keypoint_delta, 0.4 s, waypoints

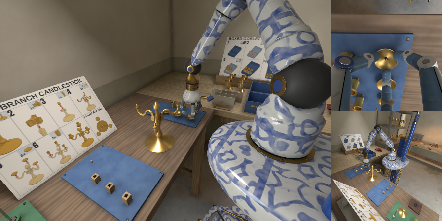R 111 433 695, 0 100 1, -87 1 -50, 31, tips 0 -22 145, 19 11 146, -23 12 146. Base. Camera 1274, -2 50 87, 100 5 0

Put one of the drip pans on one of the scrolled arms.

R500490500487500493513500508t500504498i492496496m508496497 B500500500
